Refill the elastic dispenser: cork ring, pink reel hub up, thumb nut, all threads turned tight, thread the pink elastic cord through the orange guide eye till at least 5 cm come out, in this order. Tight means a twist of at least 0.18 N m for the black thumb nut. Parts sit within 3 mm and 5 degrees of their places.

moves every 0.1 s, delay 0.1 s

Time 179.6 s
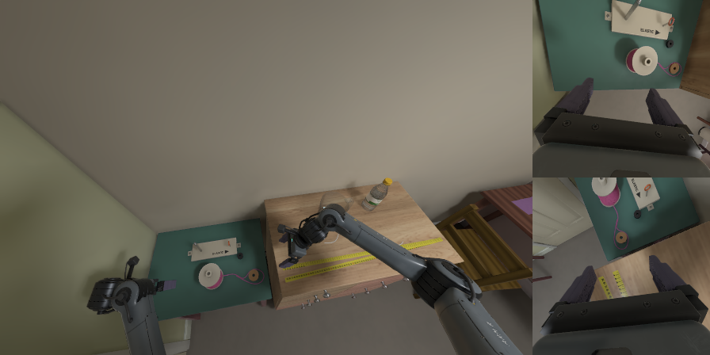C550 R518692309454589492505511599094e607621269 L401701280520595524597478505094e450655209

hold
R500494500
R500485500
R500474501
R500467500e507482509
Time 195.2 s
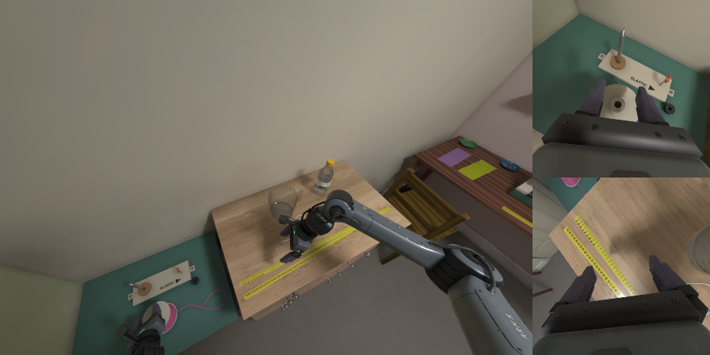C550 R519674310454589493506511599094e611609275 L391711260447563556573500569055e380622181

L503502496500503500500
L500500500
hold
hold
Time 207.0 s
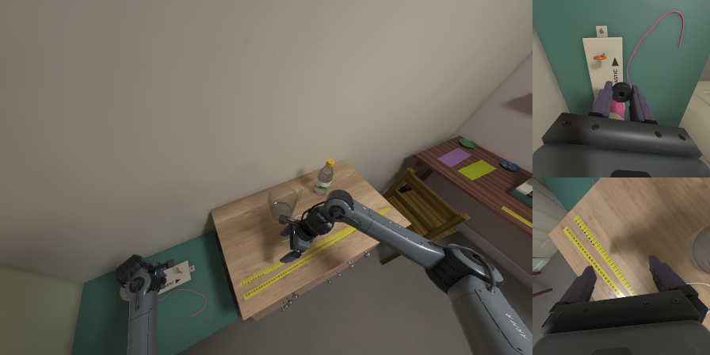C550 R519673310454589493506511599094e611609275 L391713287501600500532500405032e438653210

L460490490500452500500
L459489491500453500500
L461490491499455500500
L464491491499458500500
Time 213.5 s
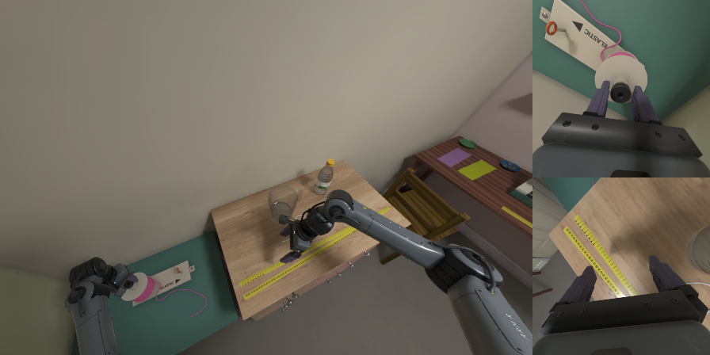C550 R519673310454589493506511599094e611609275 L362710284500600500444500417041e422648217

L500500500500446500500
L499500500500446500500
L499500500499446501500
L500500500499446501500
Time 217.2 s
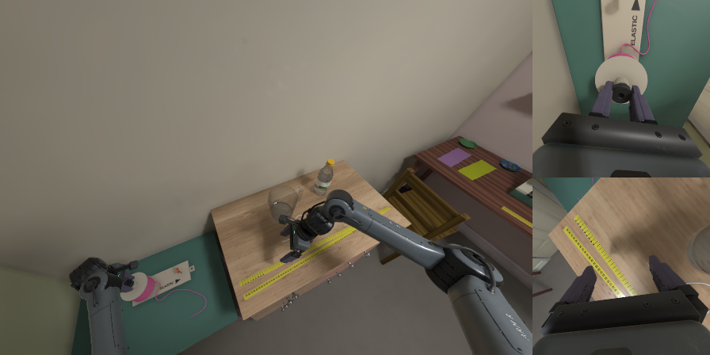C550 R519673310454589493506511599094e611609275 L362710284500600500517500402032e424647220

L499500499500555500500
L499500499500555500500
L499500500500555500500
L499500500500555500500
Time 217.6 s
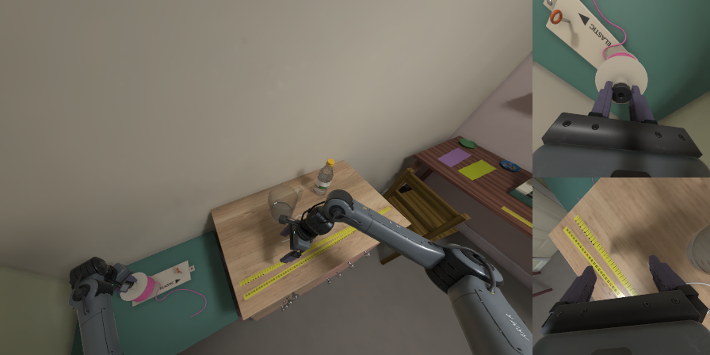C550 R519673310454589493506511599094e611609275 L362710284500600500439500421032e423648218

L499500500500556500500
L499500500500555500500e487495500
L499500500500555500500
L499500500500555500500
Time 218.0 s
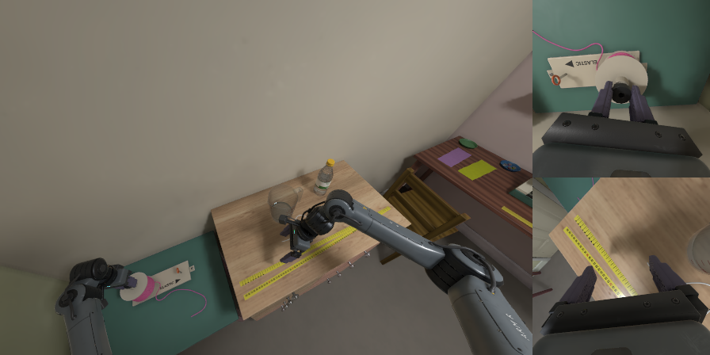C550 R519673310454589493506511599094e611609275 L362711284500600500400500493032e419647217

L499500500500555500500
L499500500500555500500
L499500500500555500500
L500500500500555500500
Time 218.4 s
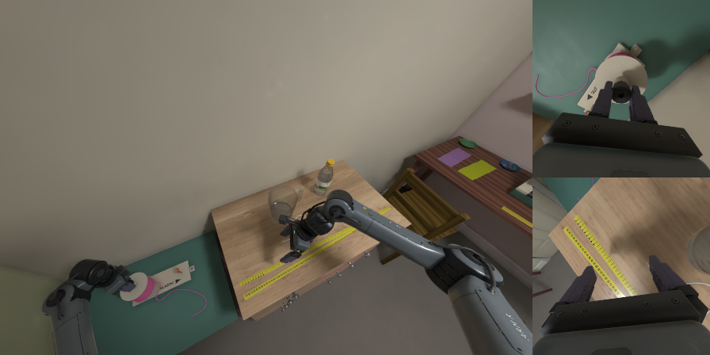C550 R519673310454589493506511599094e611609275 L362711284500600500428500569032e412644218

L500500500500553500500
L500500500500547500509
L500500499500529500500
L500500499500510500500
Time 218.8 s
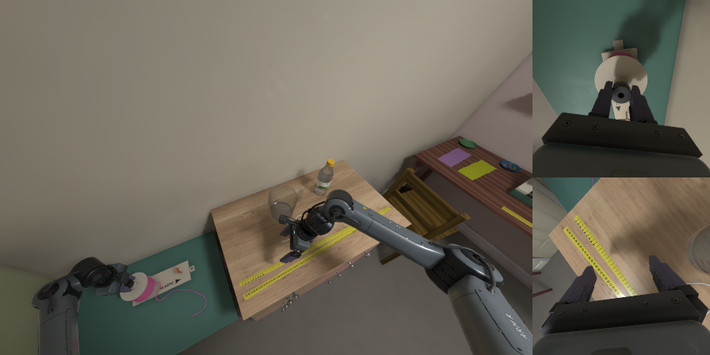C550 R519673310454589493506511599094e611609275 L362711284500600500492500600032e403639218

hold
hold
hold
L500500501500497500500
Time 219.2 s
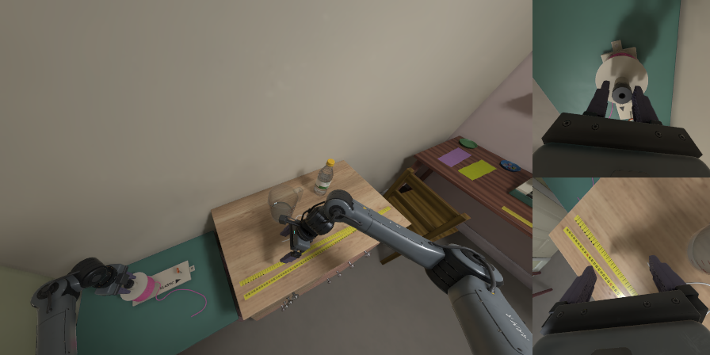C550 R519673310454589493506511599094e611609275 L362711284500600500495500600041e402638218

L500500501500480500500
L500500500500461500500
L501501500500450500500
L501501500500447500500e524513499
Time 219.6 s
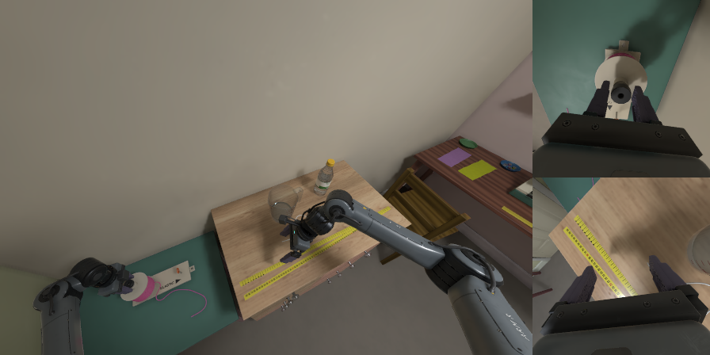C550 R519673310454589493506511599094e611609275 L361711284500600500456500590041e405640218

L500500500500446500500
L500500500500446500500
L500500500500447501500
L500500500500447501500
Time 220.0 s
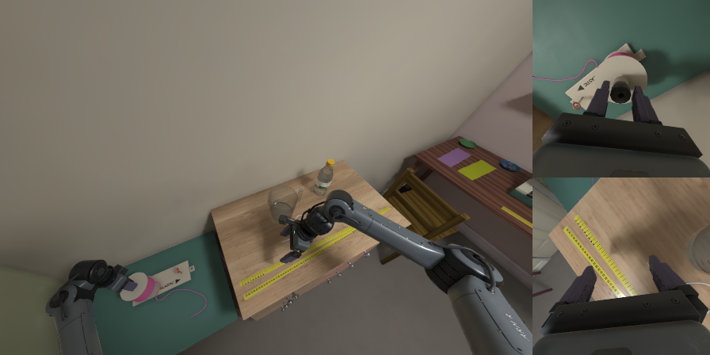C550 R519674310454589493506511599094e611609275 L361711284501600500404500527041e414645218

L500500500500446500500
L500500500500446500500
L500500500499447501500
L500500500499447500500
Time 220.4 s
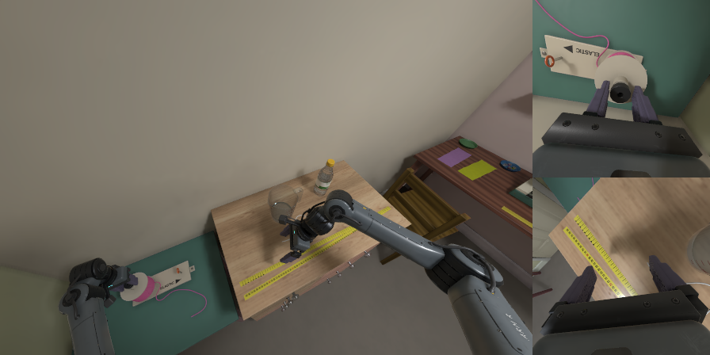C550 R519674310454589493506511599094e611609275 L362711284500600500415500447041e420647217

L500500500500446500500
L500500500500446501500
L500500500500446501500
L500500500500446500500
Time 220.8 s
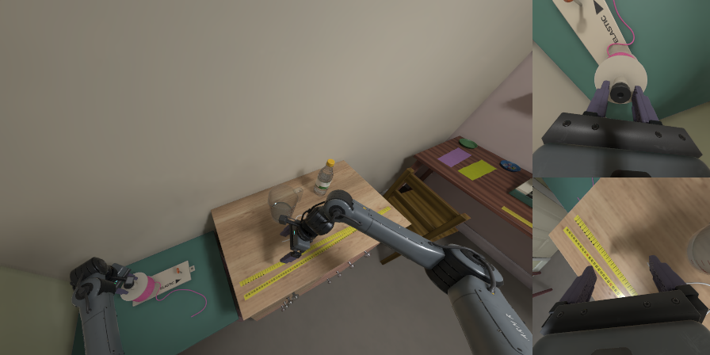C550 R519674310454589493506511599094e611609275 L362711284500600500482500402041e423648218

L500500500500446500500
L500500500500446500500
L499500501500446500500
L499500501499446500500
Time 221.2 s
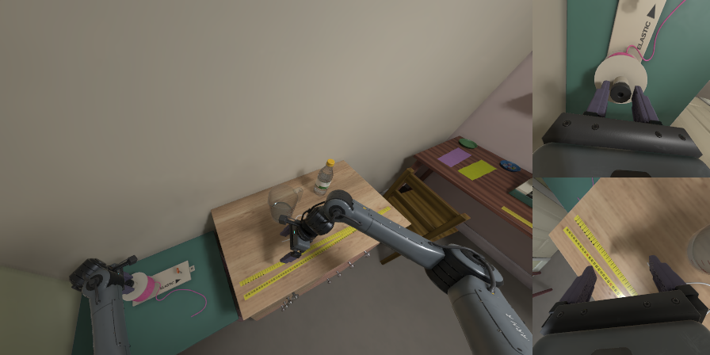C550 R519674310454589493506511599094e611609275 L362711284500600501561500421041e424647221

L500500500499447500500
L500499499500447501500e500496510
L500499500500446501500
L501501500499446500500
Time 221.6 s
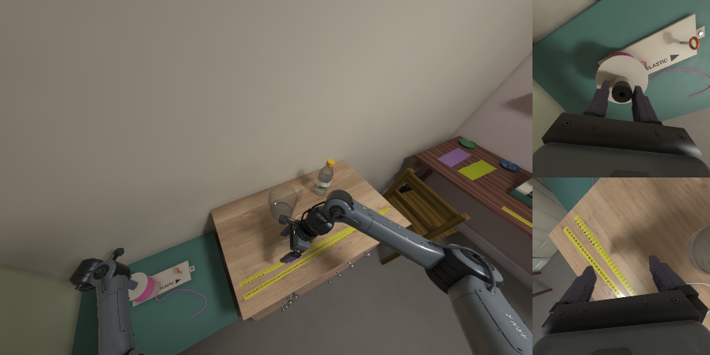C550 R519674310454589493506511599094e611609275 L361711284500600500600500492041e424645226

L500500501500446500500
L500500500500447500500e501489519
L500500500499449500500
L500499500499454500500
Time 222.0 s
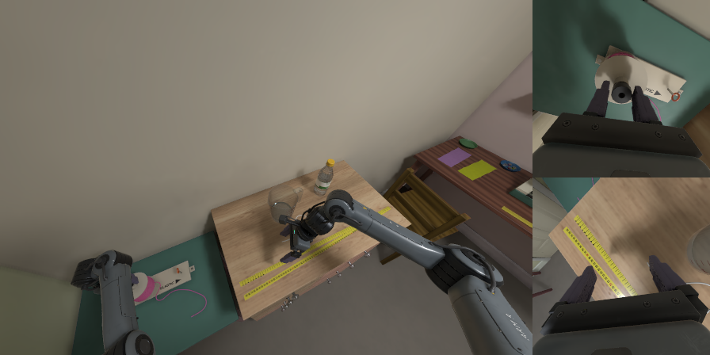C550 R519673310454589493506511599094e611609275 L362711284500600500573500568041e424640234

L500499501500473500500
hold
hold
L500500500500500500489
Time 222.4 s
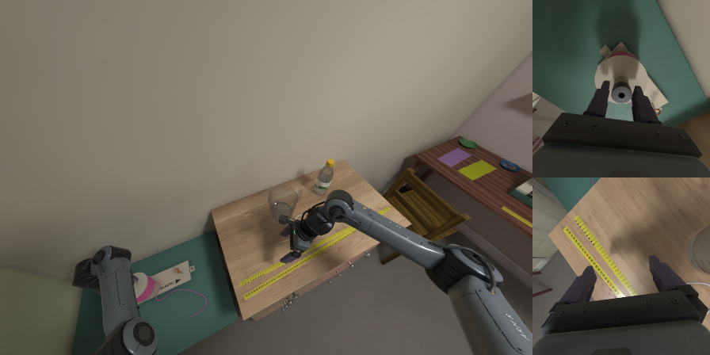C550 R519674310454589493506511599094e611609275 L362711284500600500546500589041e425637240

L500500500
hold
hold
hold
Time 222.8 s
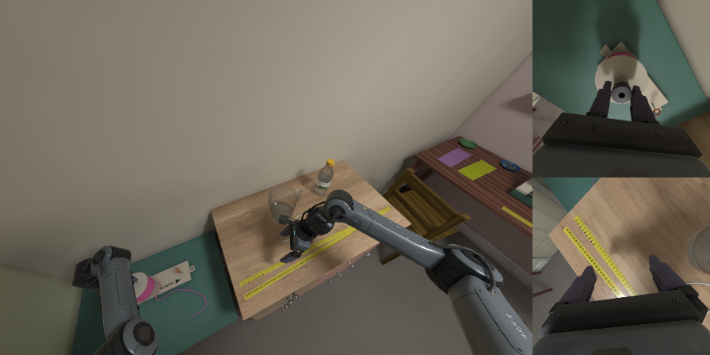C550 R519673310454589493506511599094e611609275 L362711284500600500546500589032e425637240

hold
hold
L499500500500500500497
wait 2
L499500499500521500500
L499500499500542500500e497512481
L499500499500550501500
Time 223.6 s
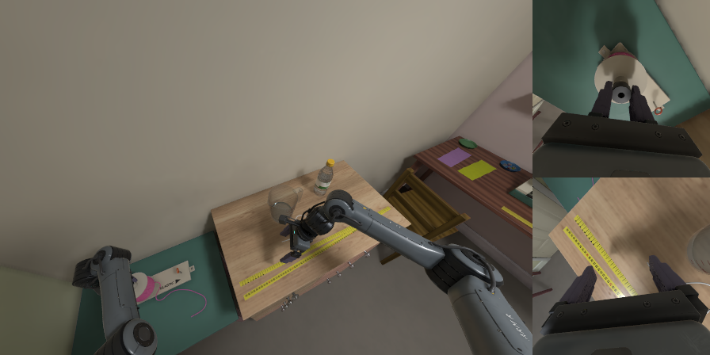C550 R519673310454589493506511599094e611609275 L362711284500600500557500582032e425638239

L499500500500554500500
L499500500500555500500
L499500500500555501500
L499500499500555500500
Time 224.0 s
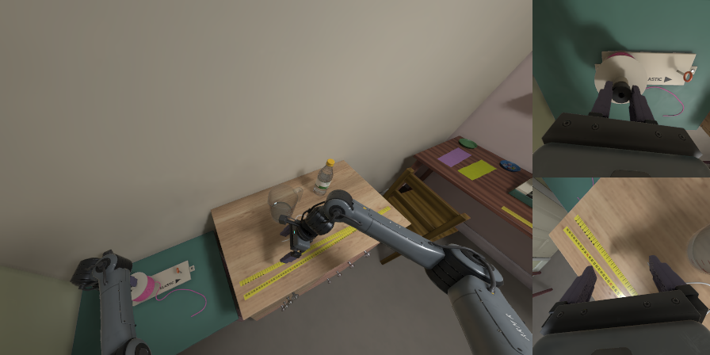C550 R519673310454589493506511599094e611609275 L362711284500600500598500517032e424643230

L499500499500555500500
L499500500500556501500
L499500500500556500500
L499499500500555500500
